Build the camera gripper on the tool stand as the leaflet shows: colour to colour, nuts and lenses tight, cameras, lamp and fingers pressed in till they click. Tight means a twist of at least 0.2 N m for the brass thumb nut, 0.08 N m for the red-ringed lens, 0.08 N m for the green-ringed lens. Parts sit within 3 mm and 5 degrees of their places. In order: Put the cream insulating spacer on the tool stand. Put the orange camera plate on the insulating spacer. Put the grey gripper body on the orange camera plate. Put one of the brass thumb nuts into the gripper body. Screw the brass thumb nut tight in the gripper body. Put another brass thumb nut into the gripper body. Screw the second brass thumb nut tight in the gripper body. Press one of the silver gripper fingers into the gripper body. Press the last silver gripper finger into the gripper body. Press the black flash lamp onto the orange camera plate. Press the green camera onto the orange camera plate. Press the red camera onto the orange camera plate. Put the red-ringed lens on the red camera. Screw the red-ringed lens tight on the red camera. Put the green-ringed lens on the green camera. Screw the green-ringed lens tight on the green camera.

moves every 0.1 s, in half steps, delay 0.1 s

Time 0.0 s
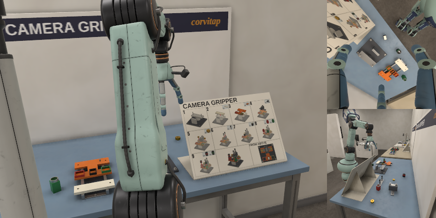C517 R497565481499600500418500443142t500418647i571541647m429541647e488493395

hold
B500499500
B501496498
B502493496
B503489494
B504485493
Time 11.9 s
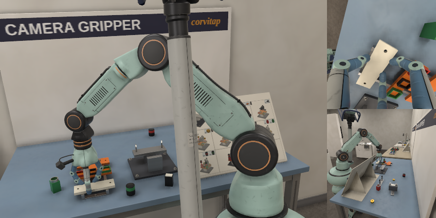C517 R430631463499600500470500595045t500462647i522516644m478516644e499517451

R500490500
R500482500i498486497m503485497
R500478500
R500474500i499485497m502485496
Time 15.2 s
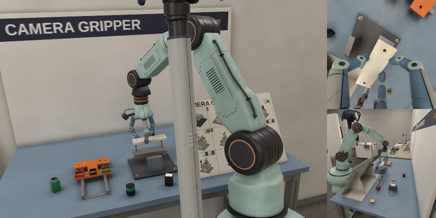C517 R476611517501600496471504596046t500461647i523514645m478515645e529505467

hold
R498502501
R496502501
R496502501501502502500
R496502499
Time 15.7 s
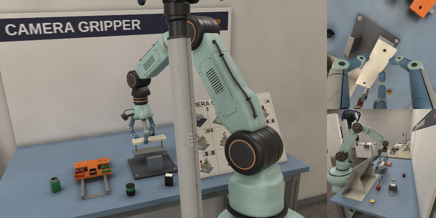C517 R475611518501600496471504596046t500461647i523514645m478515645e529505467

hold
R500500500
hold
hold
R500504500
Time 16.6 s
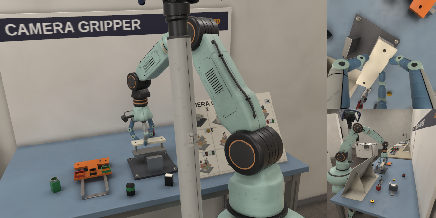C517 R475614517501600496472504596046t500461647i523514645m478515645e528506468

hold
R500502500
hold
hold
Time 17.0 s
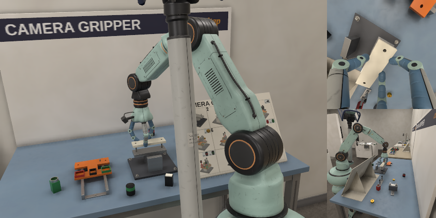C517 R475614518500600496472504596046t500461647i523514645m478515645e528506468

hold
R500504500
R500508500
R500512500
R500510500
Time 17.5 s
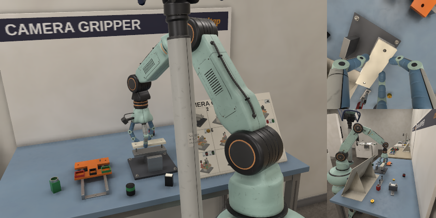C517 R475616518501600496472504596046t500461647i523514645m478515645e527507469

R500506500
hold
hold
hold
R500504500
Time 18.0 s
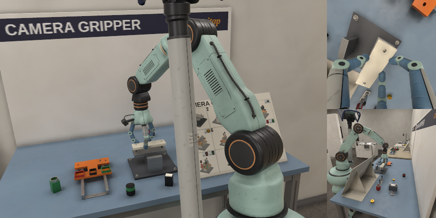C517 R475617518501600496472504596046t500461647i523514645m478515645e527507469

R500508500
R500512500
R500516500
R500514500
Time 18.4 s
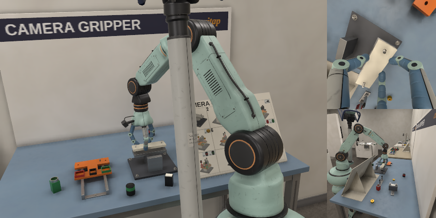C517 R475619518501600496472504596046t500461647i523514645m478515645e526508470

R500512500
hold
R500504500
hold
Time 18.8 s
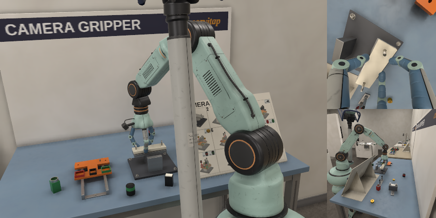C517 R475621518501600496472504596046t500461647i523514645m478515645e526509470

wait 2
Rt500512497i499495499m501495499
R500498500t500501500i499500500m501500500
R500496500t500498500i502501500m498501500
R500496500t500496500i504501500m496501500
R500492500t500490500i516507501m485507501
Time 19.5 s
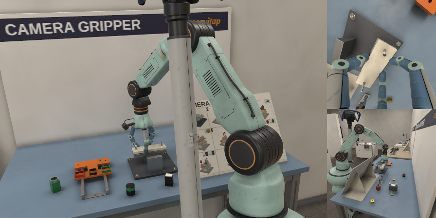C517 R475621518501600496472504596049t500458647i523516645m477516645e526508470

R499486498t500477499i528514501m470514501
R493472496t500468499i534518501m466518501
R479460493t500472500i535520500m464519500
R457456487502498499500t500483501i524513500m477513500
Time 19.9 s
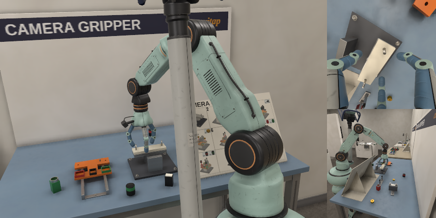C517 R474616517500600496472504596110t500431647i552530647m448531647e526507468

R434460478i514508499m487507499
R416480471t500495500m496502500
R406502467501500502500t500497499
R400520467502500501500t500499499
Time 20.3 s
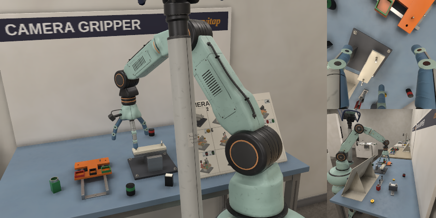C517 R459610512501600497471503596142t500418647i571541646m429541646e519510466

R402530466
R409532469
R414532472
R425530475502498501500
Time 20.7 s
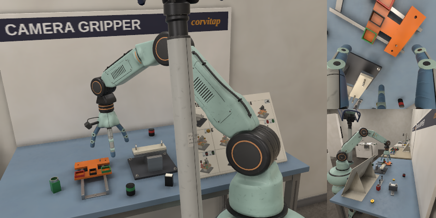C517 R438616504501600498471502596142t500418647i571541646m429541647e505520466

R438526477
R452524482
R466522489
R480520495
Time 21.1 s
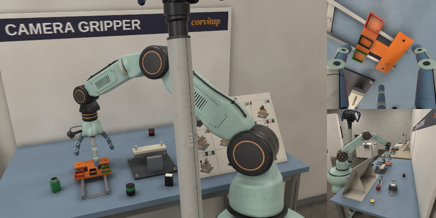C517 R425622500501600499470501595142t500418647i571541646m429541647e497528465

R493514498501500502500
R500506500
hold
R500500500
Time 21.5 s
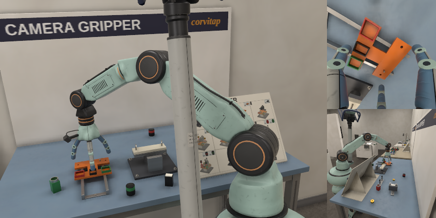C517 R424624499500600500470500595142t500418647i571541646m429541647e496529465

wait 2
Rt500495498i504502498m496502498
Rt500486492i512507493m488507492
Rt500478485i520511486m480512486
Rt500477482i520512484m479512484
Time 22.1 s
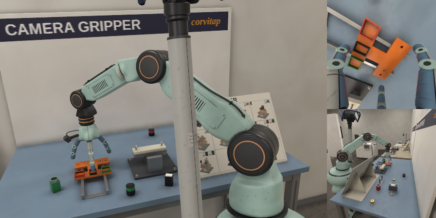C517 R424624499500600500470500595142t500410642i578545643m423544643e496529465

Rt500485487
hold
Ri503502497m497502497
hold
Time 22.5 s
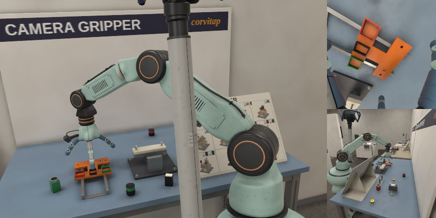C517 R424624499500600500470500595142t500391627i594555629m405555629e496529465

R500502500t500505505i495497504m505498503
R500508500t500505504m505497503
R498516499t500505504
R498526499i500499500m499500500
R499534498t500506504i496497504m504498504
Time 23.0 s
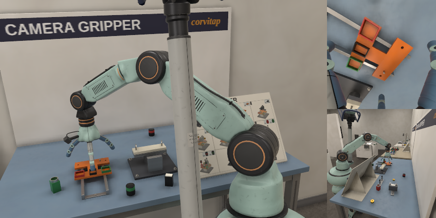C517 R423626499500600500470500595142t500396631i590552633m410552633e495530466

R500532500t500501500i501500499m501500500
R500526500t500504503i493496505m508495506
R500518500t500509505i486492508m515491509
R500510500t500514508i480489511m520488511
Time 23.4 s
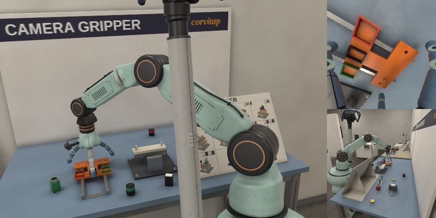C517 R423633499500600500470501595142t500400634i587550635m413550635e494533467

R500504500t500496498i505503496m496503496
Rt500491495m488507492
Ri514509490m486509490
Ri506504495m494504495
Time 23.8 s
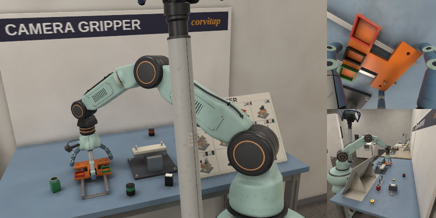C517 R423634499500600500470500595142t500400634i586549636m414550636e494533467

Ri501501499m499501499
Rt500508506i494497504m505497504
Rt500513510i489494509m511493509
Rt500512509i490494508m510494508
